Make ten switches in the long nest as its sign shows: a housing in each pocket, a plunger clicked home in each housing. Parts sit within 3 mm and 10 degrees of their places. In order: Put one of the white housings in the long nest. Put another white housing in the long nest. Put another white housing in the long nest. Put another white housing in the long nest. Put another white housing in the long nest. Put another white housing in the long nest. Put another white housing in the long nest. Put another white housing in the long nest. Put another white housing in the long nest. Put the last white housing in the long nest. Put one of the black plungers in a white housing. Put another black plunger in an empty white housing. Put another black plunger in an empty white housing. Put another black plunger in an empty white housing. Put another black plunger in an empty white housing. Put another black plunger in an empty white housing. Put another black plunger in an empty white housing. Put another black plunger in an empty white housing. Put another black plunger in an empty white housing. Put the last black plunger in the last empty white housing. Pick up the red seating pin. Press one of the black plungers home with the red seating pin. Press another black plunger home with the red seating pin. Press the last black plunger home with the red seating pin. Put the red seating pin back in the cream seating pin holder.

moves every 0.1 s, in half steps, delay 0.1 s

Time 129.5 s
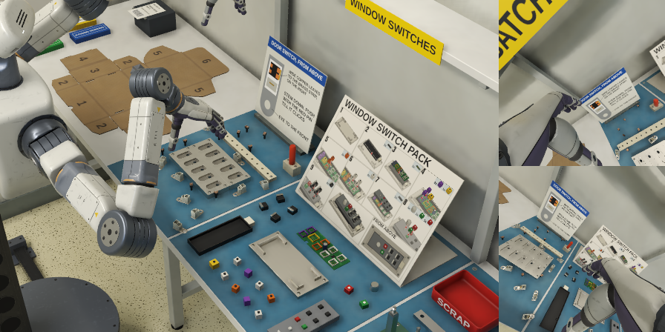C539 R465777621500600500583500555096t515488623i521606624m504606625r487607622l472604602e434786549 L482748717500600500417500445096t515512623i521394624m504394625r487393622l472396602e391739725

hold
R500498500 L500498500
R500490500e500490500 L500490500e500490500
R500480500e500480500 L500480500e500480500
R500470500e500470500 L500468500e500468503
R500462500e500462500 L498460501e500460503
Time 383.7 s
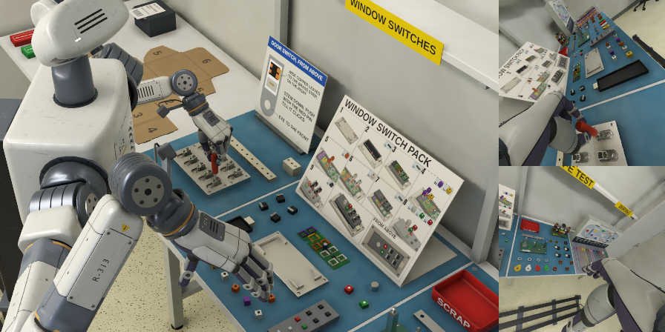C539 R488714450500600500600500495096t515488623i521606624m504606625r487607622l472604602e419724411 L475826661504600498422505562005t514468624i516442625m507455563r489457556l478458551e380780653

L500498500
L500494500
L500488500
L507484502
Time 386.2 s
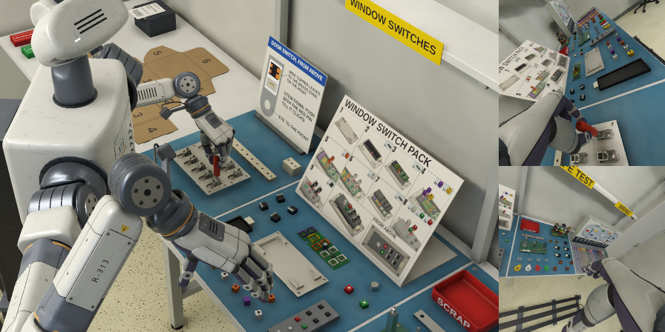C539 R487715450500600500600500495096t515488623i521606624m504606625r487607622l472604602e419724411 L477828662504600496422506562005t516468624i516442625m507455563r489457556l478458551e382781654

L498514501
L501516502
hold
L500514503
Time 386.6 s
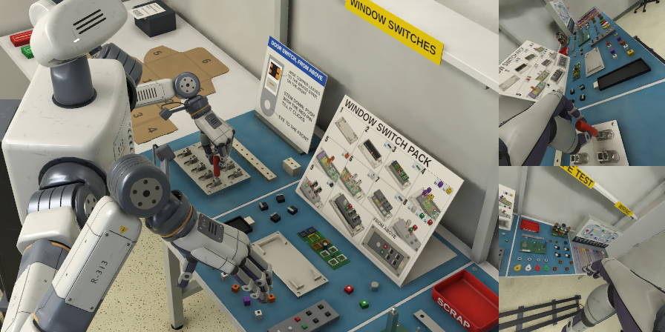C539 R487715449500600500600500495096t515488623i521606624m504606625r487607622l472604602e419724411 L477828662504600496422506562005t516468624i516442625m507455563r489457556l478458551e382781654

hold
hold
L500504500
L502494499
L503484500
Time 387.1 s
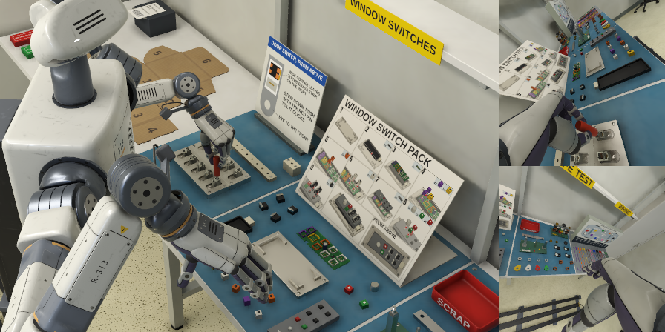C539 R487715449500600500600500495096t515488623i521606624m504606625r487607622l472604602e419724411 L477828662504600496422506562005t516468624i516442625m507455563r489457556l478458551e382781654

L503474500
L506470500
L514474504
L542482514
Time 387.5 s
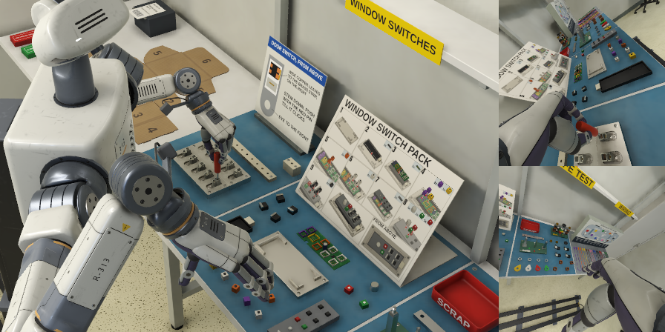C539 R488714450500600500600500495096t515488623i521606624m504606625r487607622l472604602e419723411 L477825662504600496422505562005t516468624i516442625m507455563r489457556l478458551e382780655

L573488526
L605496536
L622498540
L629500542
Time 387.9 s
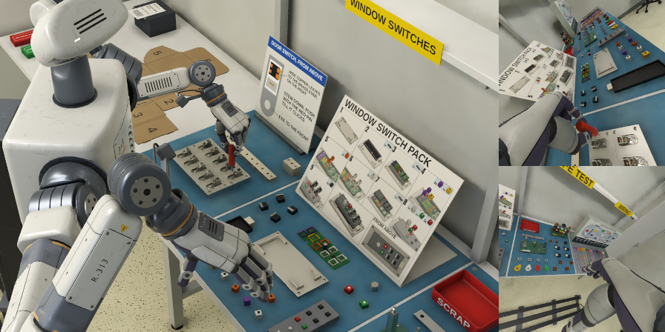C539 R487714450500600500600500495096t515488623i521606624m504606625r487607622l472604602e419724411 L490822667503600496422505562005t516468624i516442625m507455563r489457556l478458551e394780663

L630498543
L622502540
L614508536
L585516527
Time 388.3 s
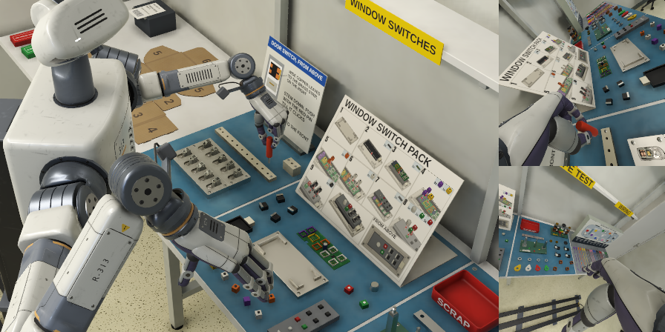C539 R488714450500600500600500495096t515488623i521606624m504606625r487607622l472604602e419723411 L515822675503600496422505562005t516468624i516442625m507455563r489457556l478458551e419779673

L557518517
L525514507
L508506501
hold
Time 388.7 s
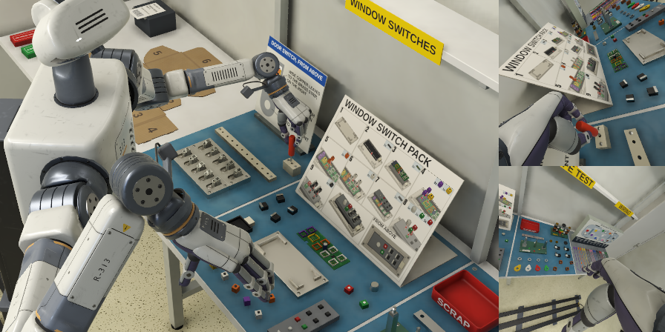C539 R488715450500600500600500495096t515488623i521606624m504606625r487607622l472604602e419723411 L528825680503600496422505562005t516468624i516442625m507455563r489457556l478458551e433778673

hold
hold
L500502500
L500506500502500499500
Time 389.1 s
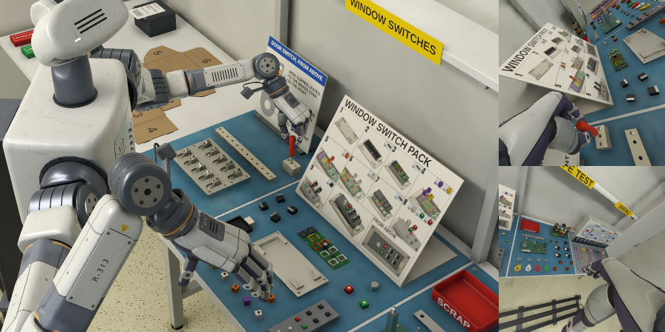C539 R488714450500600500600500495096t515488623i521606624m504606625r487607622l472604602e419724411 L528825680504600496422505562005t516468624i516442625m507455563r489457556l478458551e433778673

L498510501
L500512500502500499500
L500512500
L500512500
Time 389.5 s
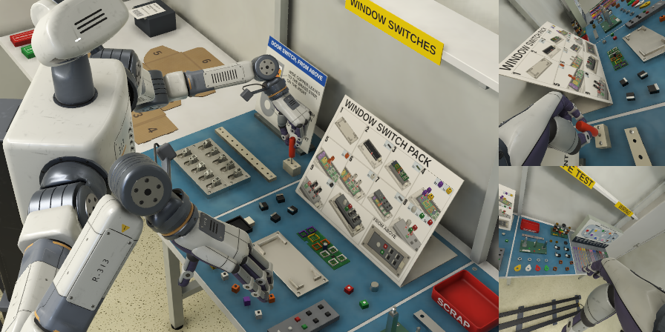C539 R487714450500600500600500495096t515488623i521606624m504606625r487607622l472604602e419724411 L528826680504600497422505562005t516468624i516442625m507455563r489457556l478458551e433779673

L500512500
L500512500
L500512500
L500512500
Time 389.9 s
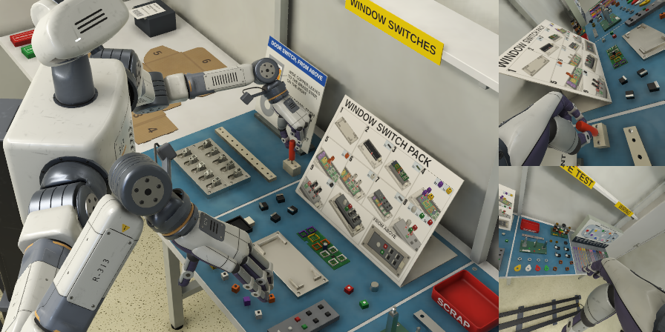C539 R488714450500600500600500495096t515488623i521606624m504606625r487607622l472604602e419724411 L528829680504600497422505562005t516468624i516442625m507455563r489457556l478458551e433780672

L500512500
L500512500
L500510500
L500506500
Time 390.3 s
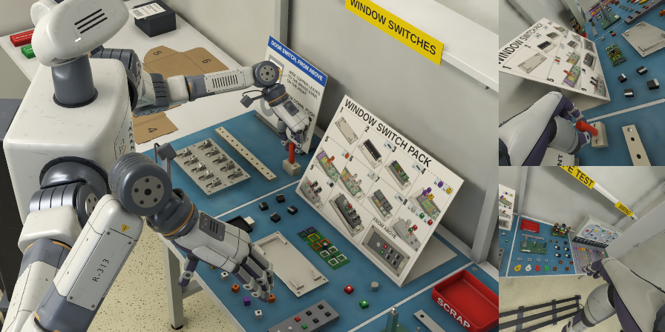C539 R488714450500600500600500495096t515488623i521606624m504606625r487607622l472604602e419724411 L528831680504600497422505562005t516468624i516442625m507455563r489457556l478458551e433780671

hold
hold
Lt502477491i504522490
Lt501490497i502510497
Lt500501500i500499500
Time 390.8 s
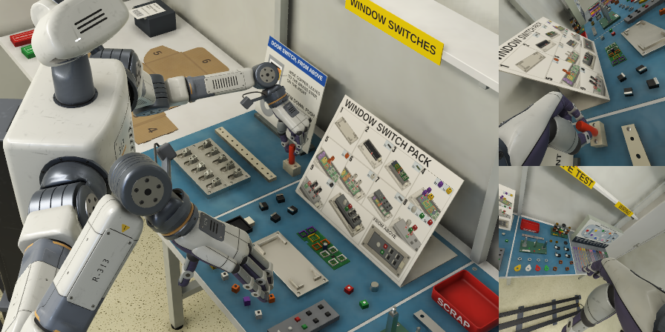C539 R488714450500600500600500495096t515488623i521606624m504606625r487607622l472604602e419724411 L528832680504600497422505562005t516468624i516442625m507455563r489457556l478458551e434781671

Lt501503500i500497500
Lt500504500i499496500
Lt500513500i499485500m500502503r500501504l501502503
Lt499517500i499481500m500503505l500501503
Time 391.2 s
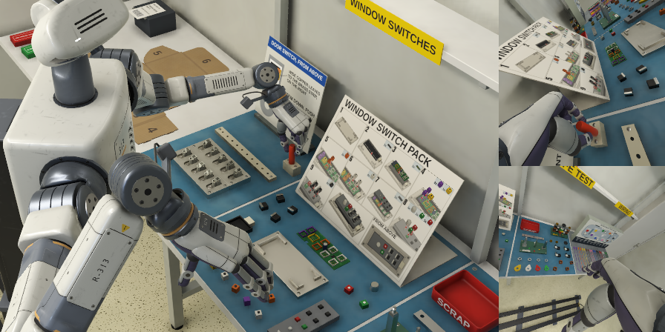C539 R488714450500600500600500495096t515488623i521606624m504606625r487607622l472604602e419724411 L528832680504600497422505562010t516471624i516438625m507455563r489457556l478458551e434781671

Lt499513500m499500507r500502507l501502506
Lm499500506l500501503
Li500498500m499499506r500500504
Lm500500504r500500502l500500502
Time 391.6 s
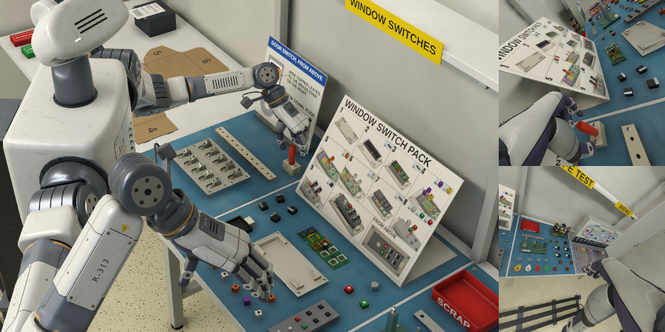C539 R488714450500600500600500495096t515488623i521606624m504606625r487607622l472604602e419724411 L528832680504600497422505562033t515487624i515420625m506457570r490459562l478460556e434781671

Lr500500502
hold
Lr500500502l501500502
L500498500
L500490500
